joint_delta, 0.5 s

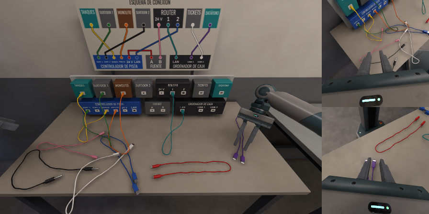R joints 69 55 -68 82 110 -107 -110, 536 -371 78, -44 36 -82, 64 77 0, 31. L joints 124 97 -105 108 105 -77 -22, 500 550 245, 47 -33 -82, -57 -82 0, 30. Torso joints 647. Base. Head 0 36. Camera 140 0 589, 81 0 -59, 0 -100 0

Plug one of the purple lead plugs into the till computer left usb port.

R507528494592384563534482 B500500500
